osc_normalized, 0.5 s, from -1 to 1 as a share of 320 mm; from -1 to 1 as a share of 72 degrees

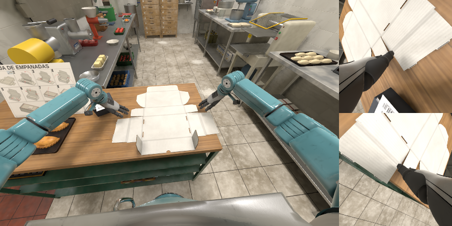R 579 -342 65, 20 -57 -80, 32 81 -50, 30, tips 55 104 74, 27 143 97, 4 153 102. L 572 305 65, 19 57 -80, -33 80 50, 31, tips 55 -104 74, 27 -144 97, 5 -155 100. Base. Camera 120 -7 558, 65 -6 -76, -9 -100 0

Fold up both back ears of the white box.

[0.000, 0.076, -0.013, 0.037, -0.002, 0.013, 0.38, 0.000, 0.000, 0.000, 0.000, 0.000, 0.000, 0.000, 0.000, 0.000, 0.007, -0.080, -0.014, -0.037, -0.001, -0.016, 0.37, 0.000, 0.000, 0.000, 0.000, 0.000, 0.000, 0.000, 0.005, 0.007, 0.000, 0.000, 0.000]
